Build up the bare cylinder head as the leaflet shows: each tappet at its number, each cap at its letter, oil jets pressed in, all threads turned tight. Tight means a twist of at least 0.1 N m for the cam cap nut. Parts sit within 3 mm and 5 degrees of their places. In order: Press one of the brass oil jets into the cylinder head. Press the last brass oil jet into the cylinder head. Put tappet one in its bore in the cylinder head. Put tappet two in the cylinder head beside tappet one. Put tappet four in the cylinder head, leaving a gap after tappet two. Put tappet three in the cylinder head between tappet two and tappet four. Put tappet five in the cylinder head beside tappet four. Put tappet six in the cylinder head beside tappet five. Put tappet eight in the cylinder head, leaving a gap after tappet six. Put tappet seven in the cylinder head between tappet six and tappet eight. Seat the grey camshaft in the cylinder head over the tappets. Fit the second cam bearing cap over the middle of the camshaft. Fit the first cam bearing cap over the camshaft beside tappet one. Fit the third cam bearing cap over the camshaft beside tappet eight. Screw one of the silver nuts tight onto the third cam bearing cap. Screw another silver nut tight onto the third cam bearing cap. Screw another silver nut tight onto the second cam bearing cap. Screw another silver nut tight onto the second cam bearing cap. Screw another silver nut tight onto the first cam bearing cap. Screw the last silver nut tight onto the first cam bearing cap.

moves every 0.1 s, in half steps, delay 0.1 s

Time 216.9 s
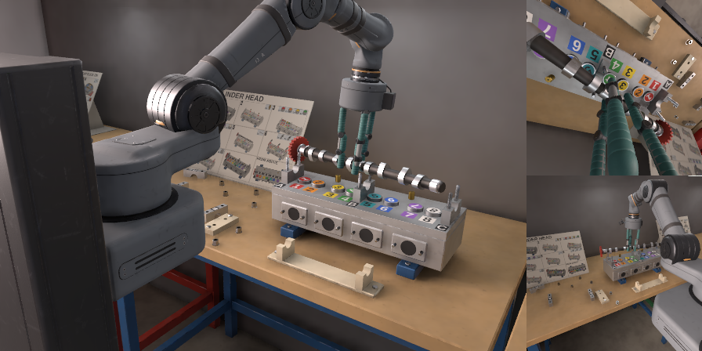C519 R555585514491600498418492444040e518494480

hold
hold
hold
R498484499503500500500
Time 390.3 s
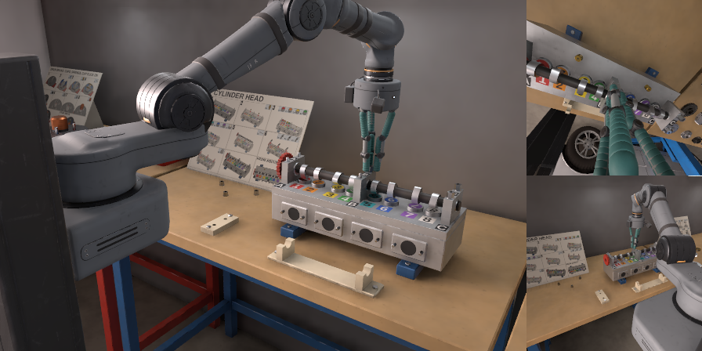C519 R566584512499600500590501544012e519499480

R500500500500616500500
R500500500498614499500
R500500500498614499500
R500500500500614497500
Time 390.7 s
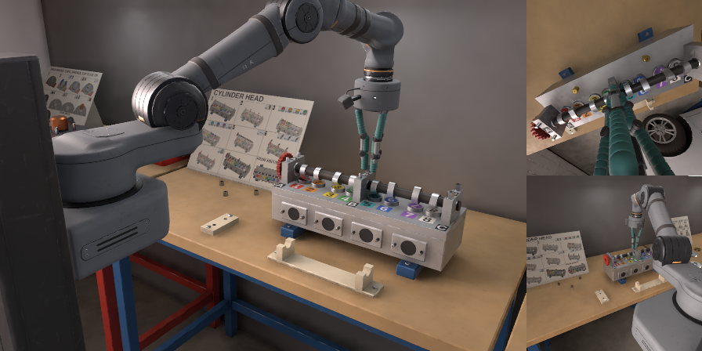C519 R566584513499600500592501460012e518501482

R501500498501616498500e489514509
R501500498500616500500
R500500500498614499500
R501500498498614499500
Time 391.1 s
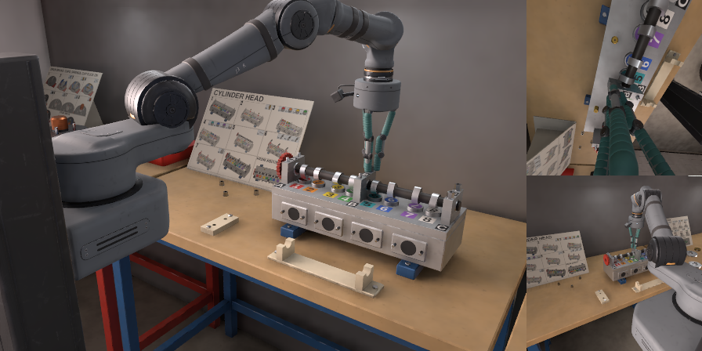C519 R566584513499600500529500404012e516504483

R501500498498614499500
R501500498498616499500
R501500498500614497500
R501500498500610497500
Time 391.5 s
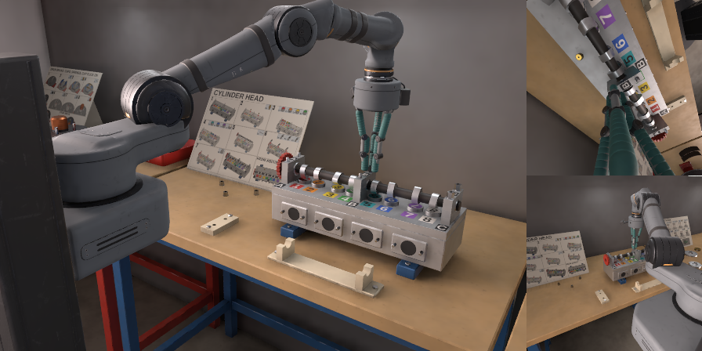C519 R566584513498600500446499416012e516507485

R498500499498592499500
R500500497498570499500
R500500497498558499500
R500500497498558499500
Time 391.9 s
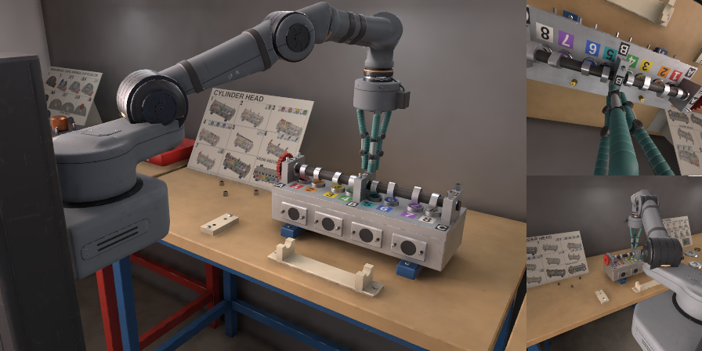C519 R566584513499600500407499464012e515509485

R500500497498558499500e500518506
R500500497500556500500
R498500499500542500500
R500500500500480500500
